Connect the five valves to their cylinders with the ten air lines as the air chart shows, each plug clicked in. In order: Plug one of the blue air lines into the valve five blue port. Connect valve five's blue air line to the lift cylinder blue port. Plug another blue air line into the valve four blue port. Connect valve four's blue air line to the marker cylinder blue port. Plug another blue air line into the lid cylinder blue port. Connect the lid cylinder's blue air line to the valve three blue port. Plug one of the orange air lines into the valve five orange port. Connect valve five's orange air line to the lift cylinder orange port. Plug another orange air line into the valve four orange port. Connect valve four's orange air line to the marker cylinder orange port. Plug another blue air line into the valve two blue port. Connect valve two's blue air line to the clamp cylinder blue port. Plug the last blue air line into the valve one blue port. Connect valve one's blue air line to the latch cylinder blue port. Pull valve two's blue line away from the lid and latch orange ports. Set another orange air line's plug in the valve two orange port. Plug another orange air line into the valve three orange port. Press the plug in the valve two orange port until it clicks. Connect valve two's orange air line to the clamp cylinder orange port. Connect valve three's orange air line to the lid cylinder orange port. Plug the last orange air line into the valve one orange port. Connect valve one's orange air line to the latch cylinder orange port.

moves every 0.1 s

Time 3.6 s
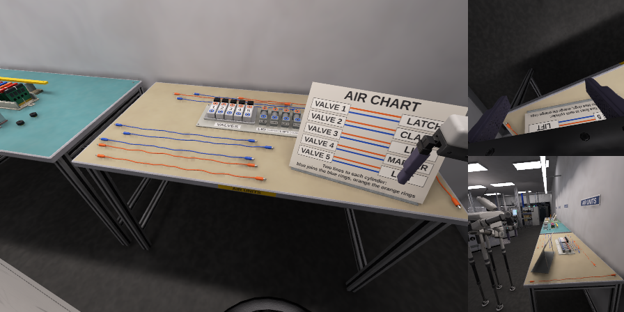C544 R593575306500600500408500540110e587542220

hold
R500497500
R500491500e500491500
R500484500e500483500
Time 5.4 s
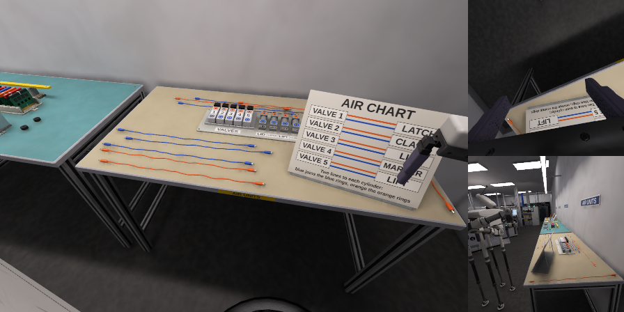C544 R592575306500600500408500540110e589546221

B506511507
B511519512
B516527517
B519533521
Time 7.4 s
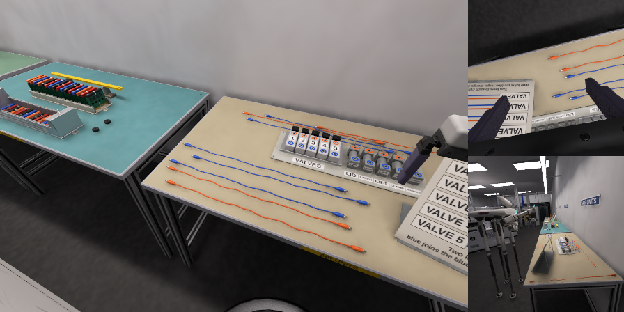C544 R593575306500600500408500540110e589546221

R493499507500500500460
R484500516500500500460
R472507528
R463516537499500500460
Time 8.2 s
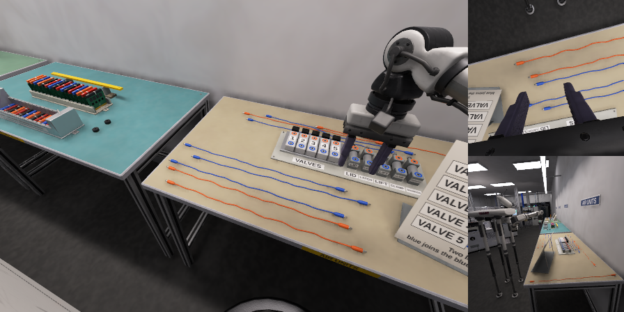C544 R567586332493599485409500541044e591542250

R454524543485512508469
R454523543485519509500
R454523543485524511500e486515560
R454523542486527512500e486520552
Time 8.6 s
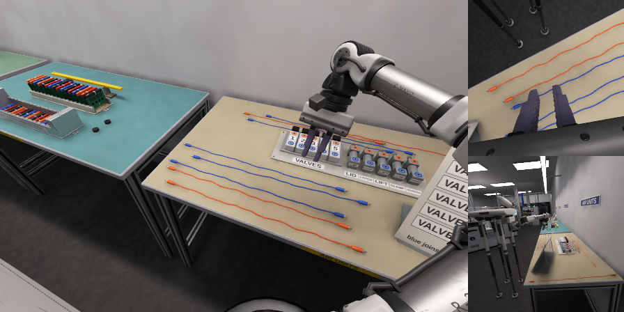C544 R548595349474591469423500564020e586546277

R454523542487529513500e488524543
R453523542489531515500e491528535
R453522542491533516500
R453522542493534516500
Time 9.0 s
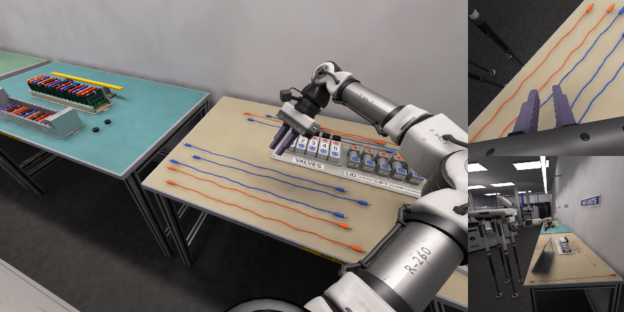C544 R529604366445579473457501590020e582556293

R453521542495534517500
R452521541497534517500e504529503
R452521541499534517500
R452521540500534515500
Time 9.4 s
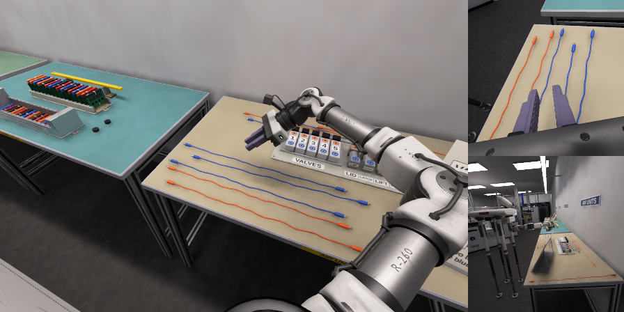C544 R509613382422563500501501600020e582568296

R452521540502532513500
R451520540503529509500
R451520539503522506500e484505522
R451520538502515503500
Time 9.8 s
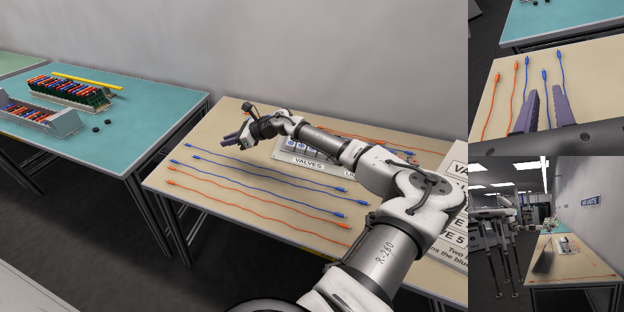C544 R489622398421554529535501594020e579574301

R450522538
R450524536
R452528533
R456530529
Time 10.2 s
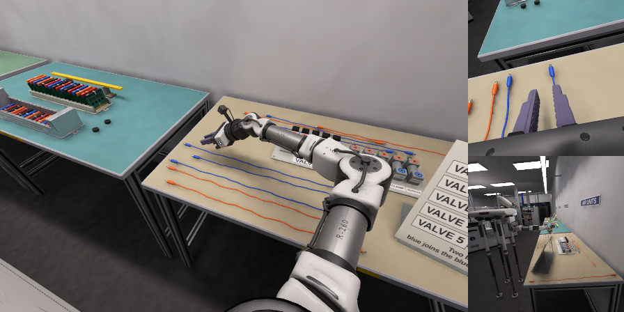C544 R469632412422554532538501593020e564580316

R466530521501501501500
R479526513
R492516506
hold
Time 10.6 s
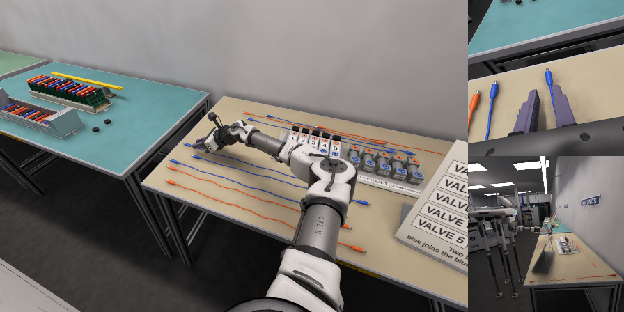C544 R461641416421553532538501592020e554588323

hold
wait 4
R501499500
hold
hold
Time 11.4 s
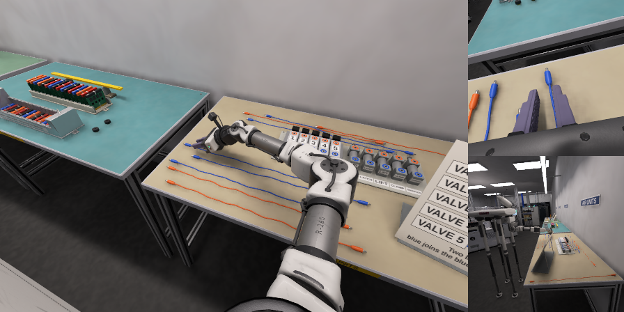C544 R462641416422553533539500592020e554588322

hold
R488502507
R476505513
R469510515
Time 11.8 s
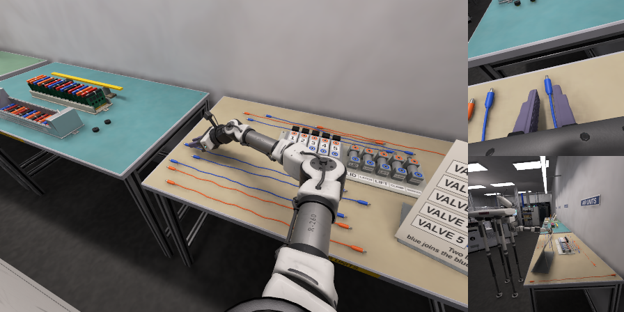C544 R456642419422553532538501592020e549589325

R473512514
R484508509501500500500
R494503504
hold
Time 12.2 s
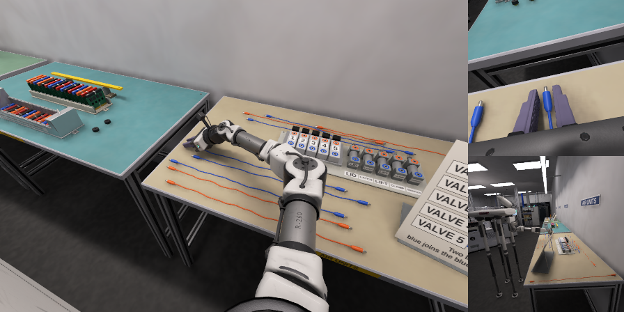C544 R450645422422553533538500592020e541592328

hold
hold
R500502500
R500503500
R500505500
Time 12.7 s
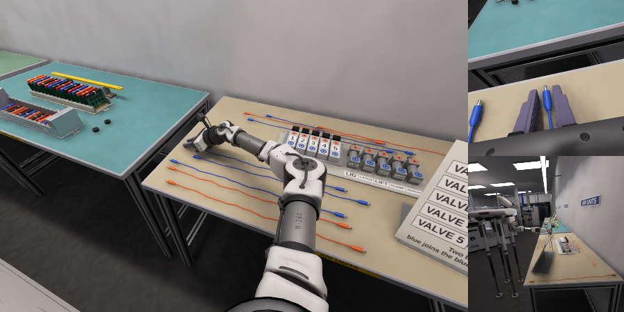C544 R450646422422553533538500592020e541593328

R500505500
R500500500
hold
hold
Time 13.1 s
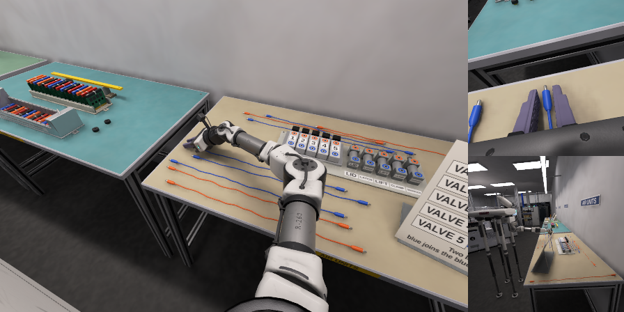C544 R450646422421553533538500592020e541593328

hold
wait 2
R500501499499500499500
R500502499499499499500
hold
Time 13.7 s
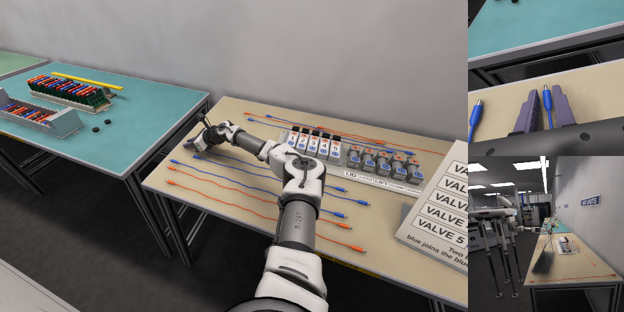C544 R450646422422553532538500593020e541592328

hold
R503500499500501500500
R506498498
R506500498
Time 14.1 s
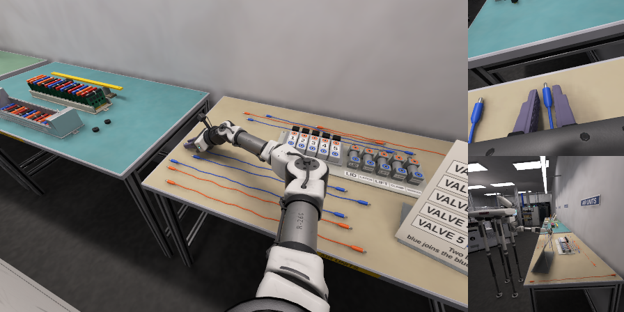C544 R451646422422553533539500592020e542592328

R503501499
R499503500
hold
hold
R499501500500500500479
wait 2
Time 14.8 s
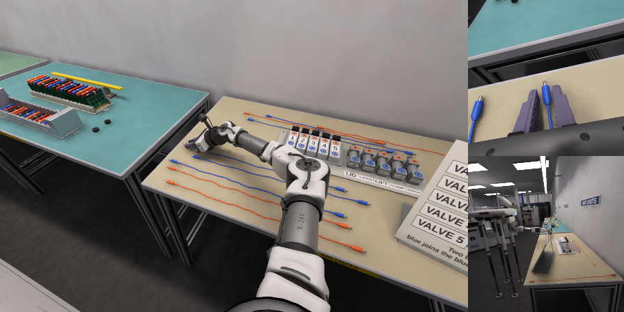C544 R452646422422553533539500592020e543592328

hold
hold
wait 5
R501500500
R507493500
